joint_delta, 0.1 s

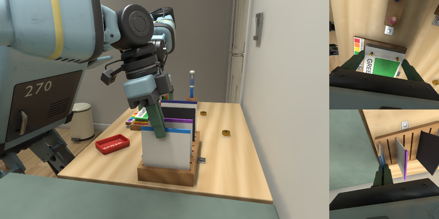R joints 136 34 -101 100 -90 76 -126, 569 -134 122, 25 7 -97, -21 98 2, 3. L joints 144 44 -119 129 95 -70 1, 397 187 48, 0 0 -100, 98 20 0, 103. Torso joints 359. Base. Camera 755 -526 320, -39 86 -33, 91 40 -2

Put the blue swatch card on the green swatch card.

R503500503499504504499497 L493499497500492504503490
